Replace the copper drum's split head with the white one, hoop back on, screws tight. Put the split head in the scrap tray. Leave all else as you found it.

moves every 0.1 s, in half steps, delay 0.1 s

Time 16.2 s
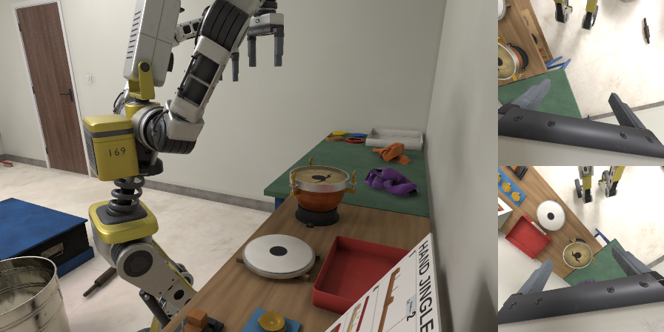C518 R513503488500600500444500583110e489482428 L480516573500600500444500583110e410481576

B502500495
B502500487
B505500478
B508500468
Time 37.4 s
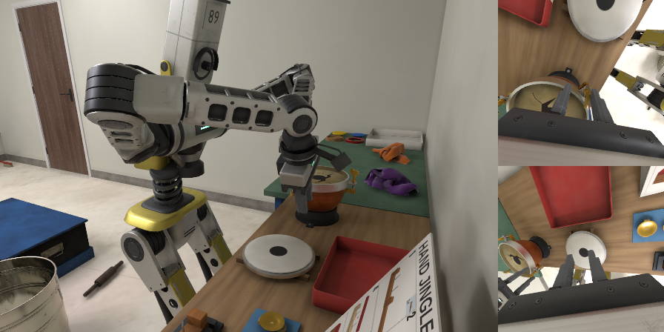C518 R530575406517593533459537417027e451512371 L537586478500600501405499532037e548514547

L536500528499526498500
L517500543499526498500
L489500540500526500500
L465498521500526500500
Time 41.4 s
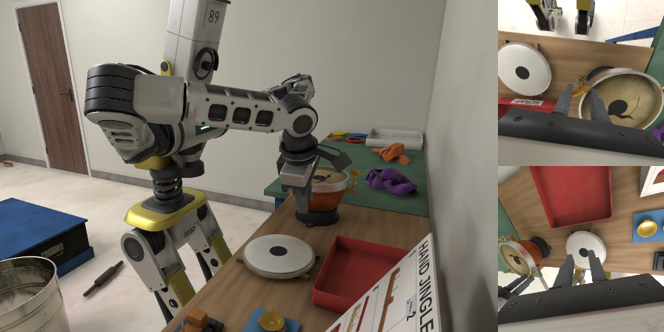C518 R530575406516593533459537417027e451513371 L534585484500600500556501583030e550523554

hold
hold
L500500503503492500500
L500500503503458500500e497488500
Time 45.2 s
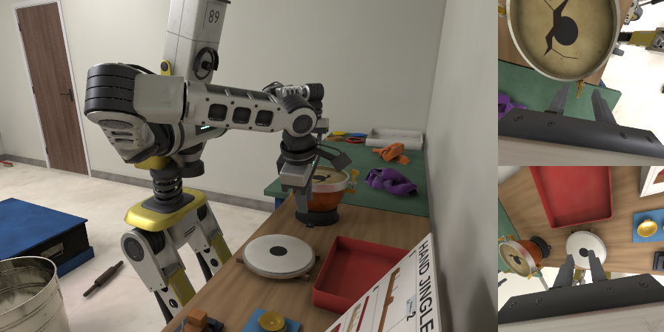C518 R530575406517593533459537417027e451512371 L556581526500600499409500543042e528533592

L500524500
L500508500
hold
hold
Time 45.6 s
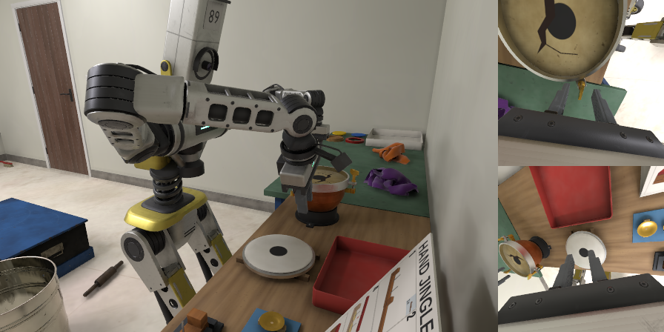C518 R530575406516593533459537417027e451512371 L556586527499600500411499545042e527535593

hold
L500500500499500498460
L500500497499492498460
L500498497499460498472
L502500499498426501500
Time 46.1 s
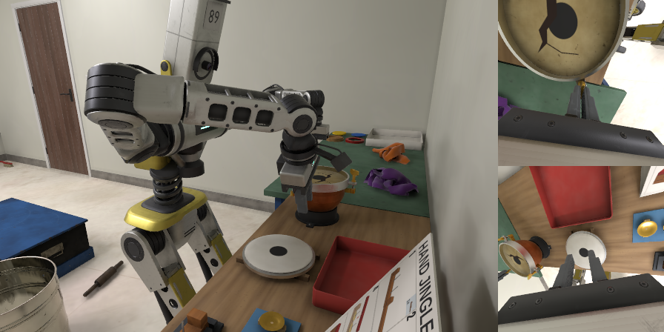C518 R530575406516593533459537417027e451512371 L556586527500600500410500543004e527535593

L502498499498410501500
L502498499499412498500e497492500
L503498497499442498500
L503498497499478498532
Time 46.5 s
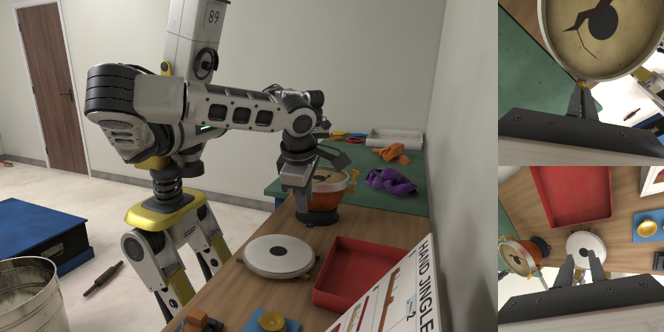C518 R530575406516593533459537417027e451513371 L556586527500600500402500481004e527535593

hold
L502500499
hold
hold
hold
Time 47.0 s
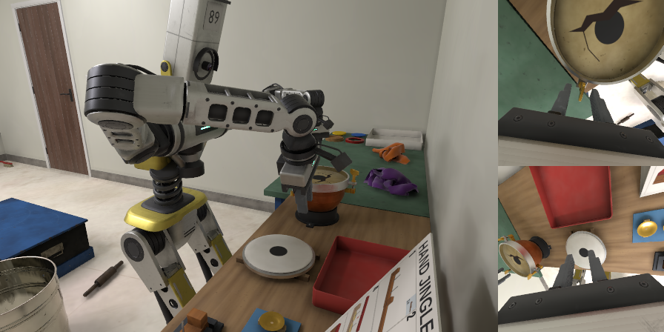C518 R530575406517593533459537417027e451513371 L556586527500600499403500476036e527534593

L522500482500512500500
L541500469500522500500
L546500483500526500500
L539498509500526500500
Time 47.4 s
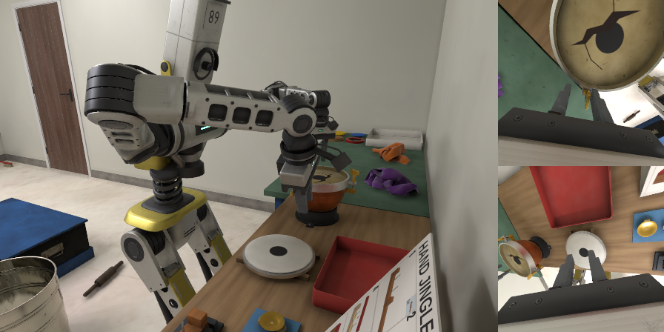C518 R530575406516593533459537417027e451513371 L562586523500600500401500487037e531531589

L524498535500526500500
L501500546500528500500
L481500536500528500500
L465500514500526500500
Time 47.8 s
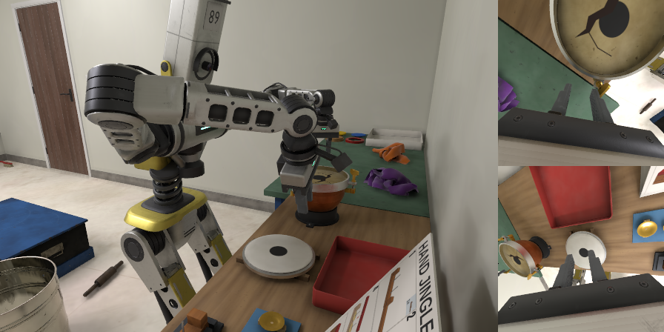C518 R530575406516593533459537417027e451513371 L565586530500600499400500507036e529534591

L460500483500526500500
L466500458500528500500
L487500446500528500500
L510498446500526500500
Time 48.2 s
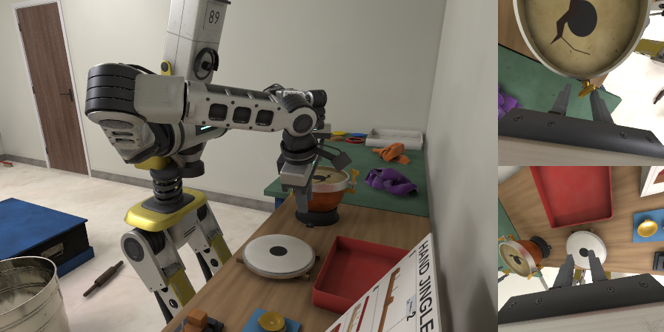C518 R530574406516593533459537417027e451513371 L559586527500600499403501525036e528534593

L530498473500526500500
L541498500497526500500
L534500526497526500500
L517500543500526500500
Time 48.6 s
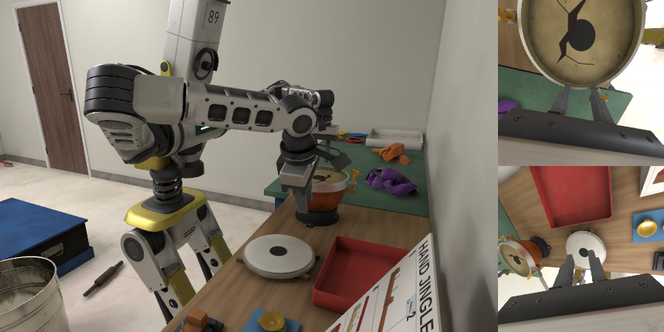C518 R530575406517593533459537417027e451513371 L564585522500600499411500546036e533531587

L491500539500526500500
L467500519499528498500
L454500494502528499500e489500509
L455500470501526502500
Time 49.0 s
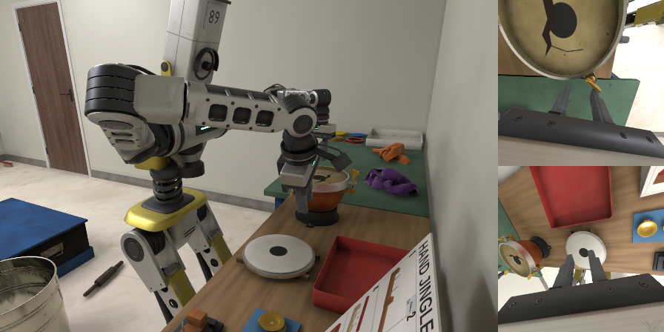C518 R530575406516593533459537417027e451513371 L562585528501600499421501561035e528535592

L471500452501526502500
L495500450500526500500
L523500471498526501500
L543498493498526501500
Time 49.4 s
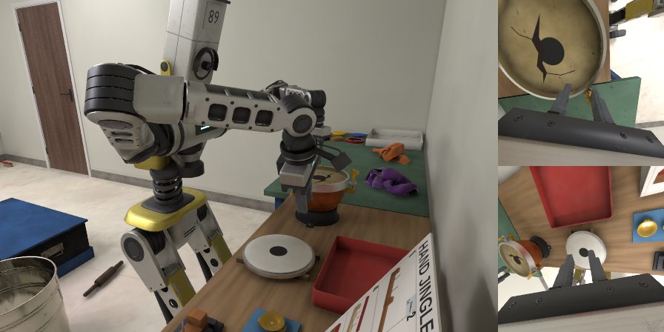C518 R530575406517593533459537417027e451513371 L557585519500600500437500577037e532531588

L541498518500528500500
L528500537499528498500
L498500538499526498500
L469500528500526500500
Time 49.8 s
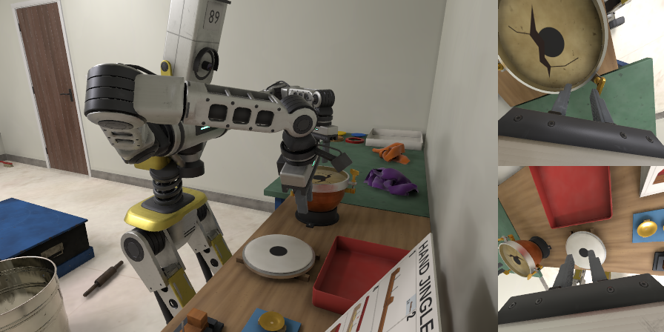C518 R530575406516593533459537417027e451513371 L564585523500600499454501589035e532531588

L451500507502526499500
L445500483503526500500
L459500466501528502500e514482483
L489500458500528500500e524472473
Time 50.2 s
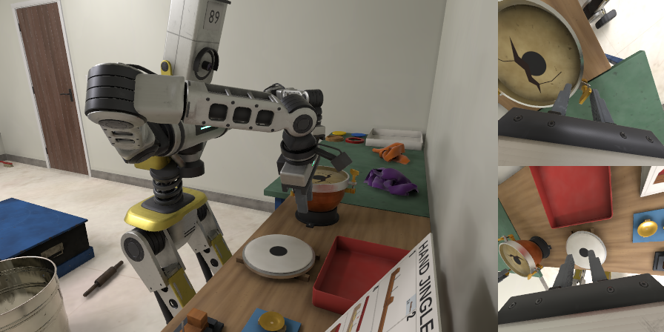C518 R530574406516593533459537417027e451513371 L554585523500600500473500596036e529534591

L519498466498526501500
L540498480498526501500
L543498506499526498500
L536500528499526498500
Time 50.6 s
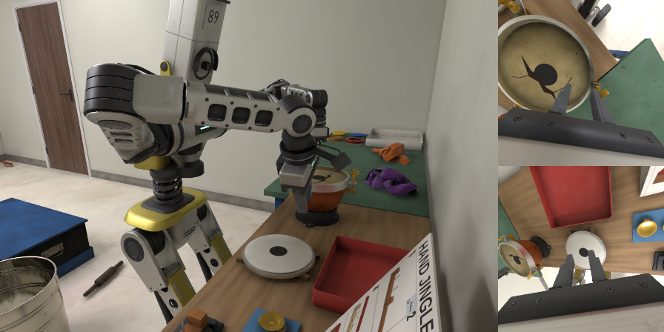C518 R530575406517593533459537417027e451513371 L558585518500600500493500600036e534530586

L503500539500526500500
L476500537502528499500
L454500522502528499500
L443502503500526500500
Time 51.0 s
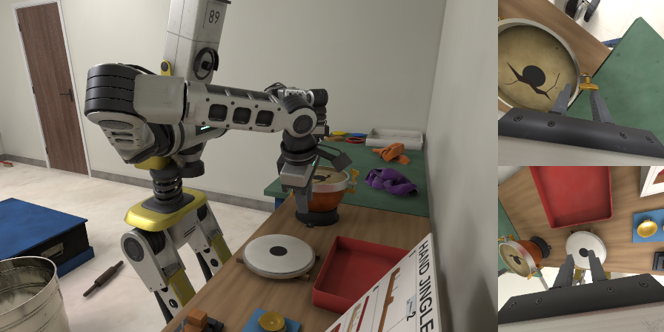C518 R530575406516593533459537417027e451513371 L558585525501600499513501599036e530533591

L455500480500526500500
L482498463500526500500
L512498461501528502500
L536500471500528500500e526472468
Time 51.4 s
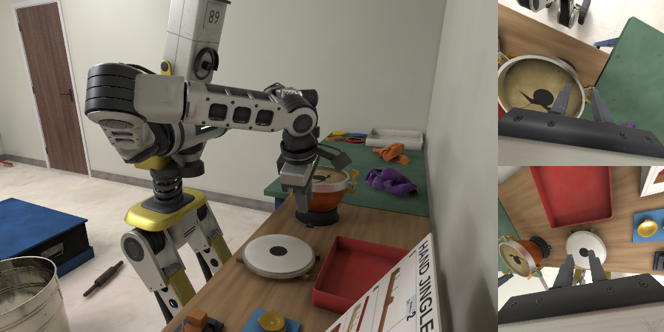C518 R530574406516593533459537417027e451513371 L550585521500600500533500595036e530533591

L545500492497526500500
L538500518500526500494
L514500543499526498500
L495500553499526498500
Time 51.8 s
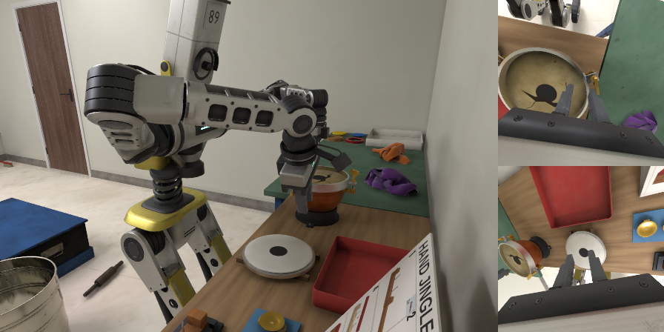C518 R530575406517593533459537417027e451513371 L558585521500600500551500586029e533530587

L489500537500516500500
L493500516
hold
hold
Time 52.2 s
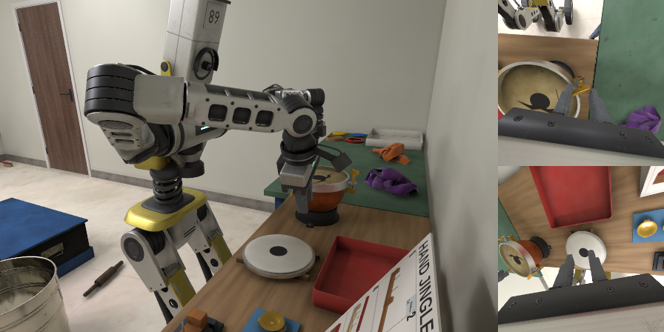C518 R530575406517593533459537417027e451513371 L557585527500600499559501580031e527535593

L498500504503500500469
hold
L501502507503498500500
hold
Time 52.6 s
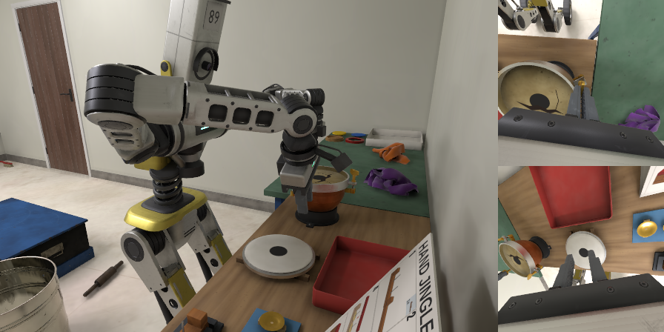C518 R530575406516593533459537417027e451513371 L556585527500600500560500580004e527535593

L500500503500492500500
L500500503500458500500
L500500503500420500500
L500500503501402502500
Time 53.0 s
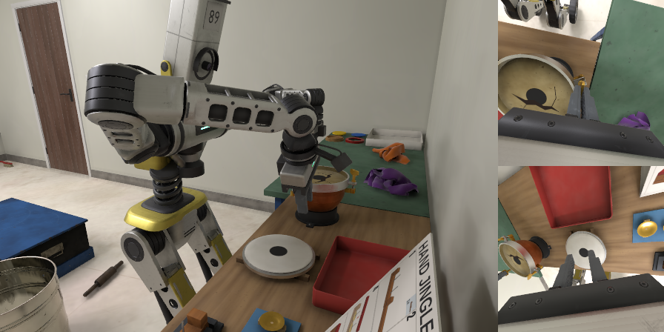C518 R530575406516593533459537417027e451513371 L556585527500600499542501591004e527535593

L500500503501398502500
L498500501500398500500
L498500501498400501500e497494500
L498500501498400501500
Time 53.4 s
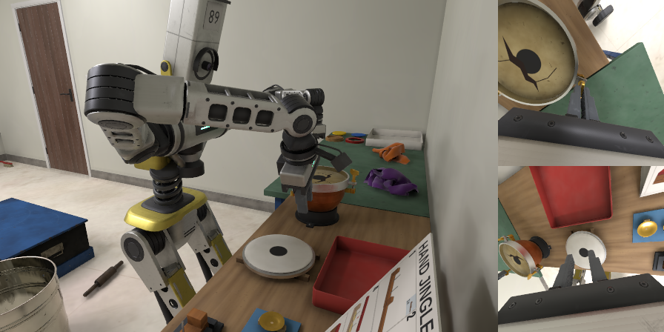C518 R530575406516593533459537417027e451513371 L557585527501600500468501595004e527536593

L500500500498400501500
L499500498498402501500
L499500498498402501500
L500500497498400501500
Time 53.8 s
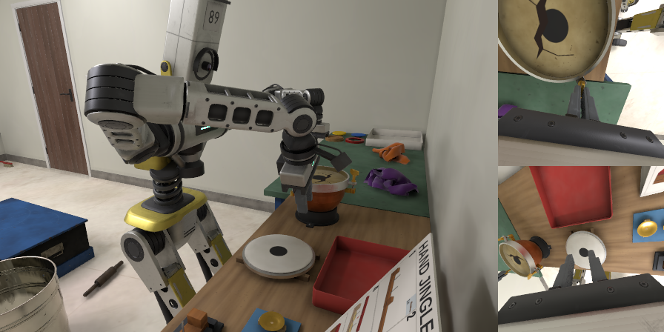C518 R530574406516593533459537417027e451513371 L556584527501600500412500548004e527535593

L502500499498400501500e498496501
L502500499497400500500
L502500499499408498500
L503500497500442500500
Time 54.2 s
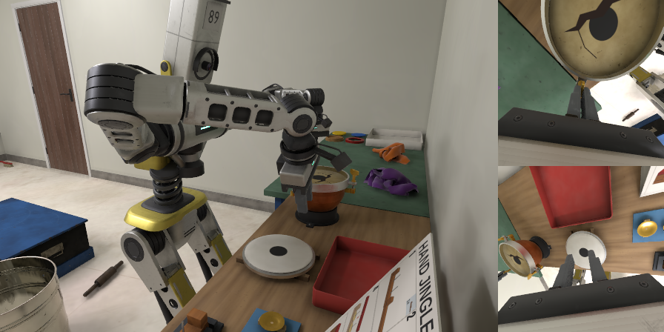C518 R530574406517593533459537417027e451513371 L556584527500600500403500476004e527535593

L503500497500480500526
hold
L502500499499500498500
hold
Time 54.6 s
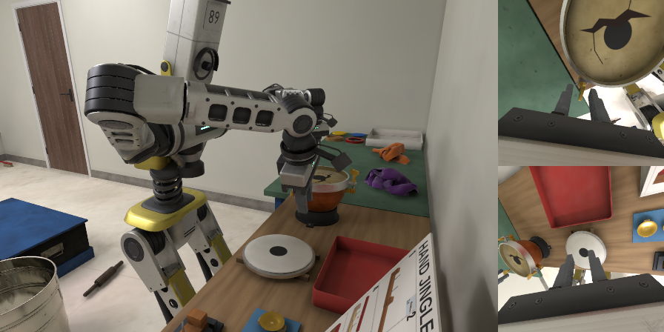C518 R530575406516593533459537417027e451513371 L556584527500600500409500460030e527535593

hold
hold
R505502522498500501500 L500488500
R511504548495500504500 L502476499500498500500
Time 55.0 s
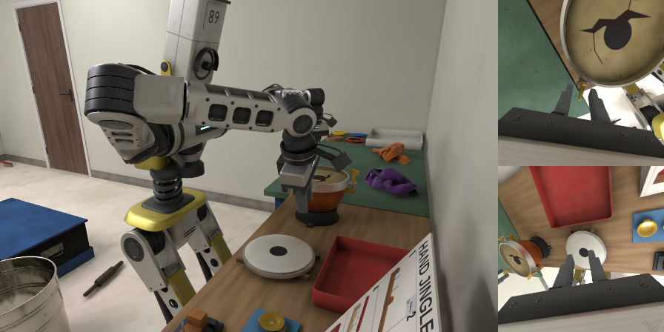C518 R530575406516593533459537417027e451513371 L556584527500600500409500459030e527535593

R519504580489500506500 L512472495500482500500
R524506602485500507500 L522476489500466500500
R526506611485502507500e578456573 L530486483500452500500e518472478
R526506611485502507500 L535496479500444500497
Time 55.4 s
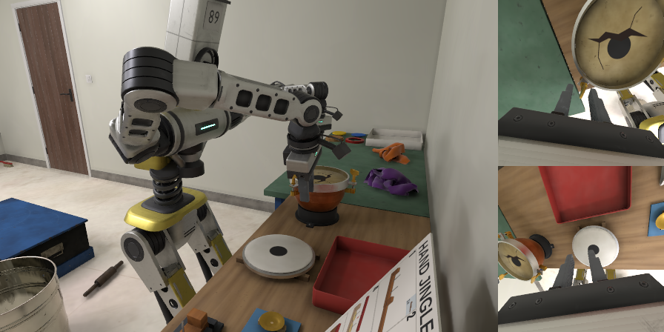C518 R534576425512596525458528414027e462507379 L560579525500600500417500444030e529532591

R526506611485500507500 L538500480500440500500
R526506613485500507500 L535506479500444500500
R526506613485500507500 L526514484499458498500
R525506612485500507500 L515522493499474498500
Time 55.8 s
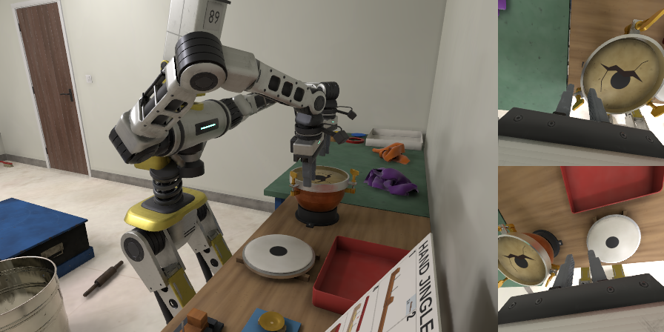C518 R540577449506599514456515412027e479501398 L567579521500600500447500415027e534527585

R525506612485500507500 L507530496500488500500
R525508606487500506500 L502534499
R520518584490500503500 L500536500
R513530557493502504500 L500534500
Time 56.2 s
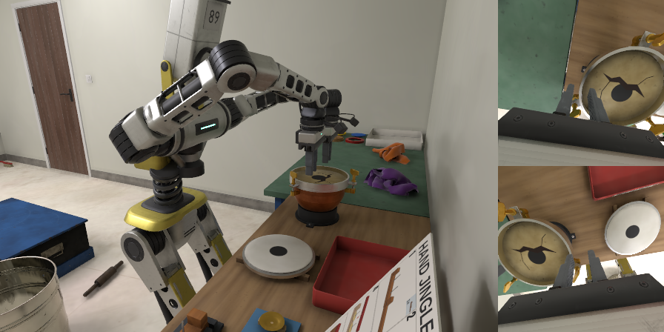C518 R546579473501600503455503411027e492503423 L568586520500600500455500411027e535528584

R507542528 L499526498
R502550509e518532500 L500518500
R500542500e515530487 L500510500
R500530497e510522490
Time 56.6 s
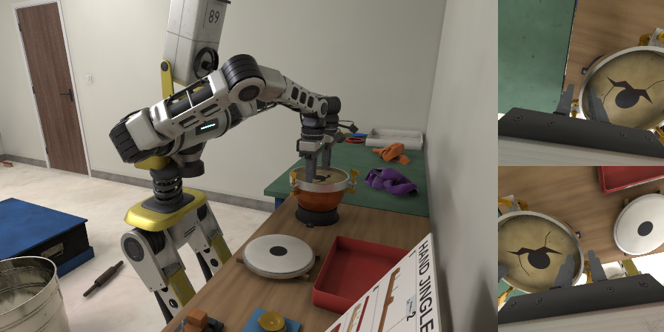C518 R547588478499600500454500411027e497509431 L568591520500600500455500411027e536530584

R500516500e503512495 Le500494500
hold
hold
hold
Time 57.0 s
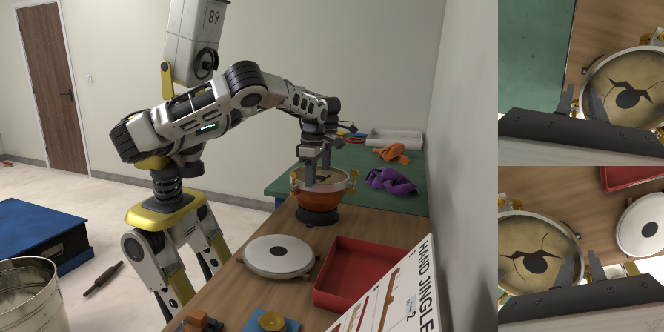C518 R547591478500600501454500411027e499512430 L568591520500600500455500411027e535529584

hold
R500500497499498498491 L500500497500500500491
R501502494499498498473 L500500497500500500473
R502502496
hold
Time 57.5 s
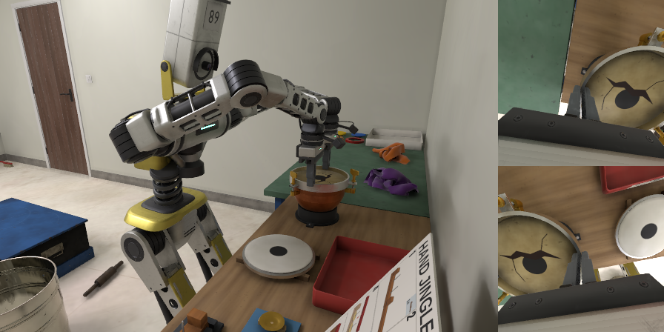C518 R547591478501600500455500411005e499512430 L568591520500600500455500411005e536529584

hold
R500500500 L500500500
R500494500 L500494500
R500488500 L500488500
R499482498 L500482500
R499482498 L500482500
